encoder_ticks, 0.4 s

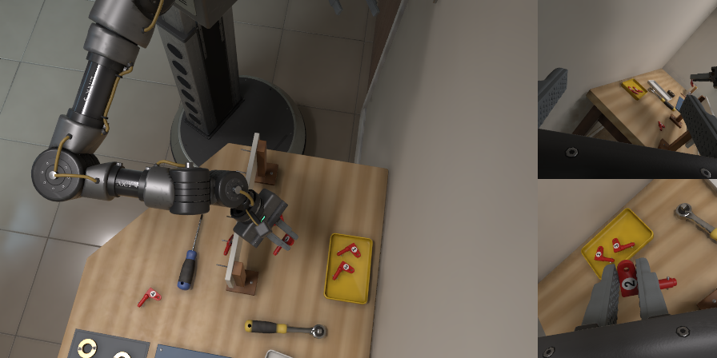R joints 18 66 -27 118 -45 -36 -75, 530 -407 231, 69 13 -71, 2 -99 -16, 18. L joints -45 18 2 129 -23 12 -146, 302 188 226, 83 -56 1, -52 -75 40, 110. Torso joints 885. Camera 652 -636 1325, -21 27 -94, 79 62 0
2249,2797,1744,3389,1540,1642,1191,18,1541,2248,2074,3521,1788,2183,390,110,885

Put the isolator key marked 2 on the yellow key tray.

2445,2589,1629,3151,1373,1504,1177,0,1542,2249,2074,3520,1787,2184,390,110,885
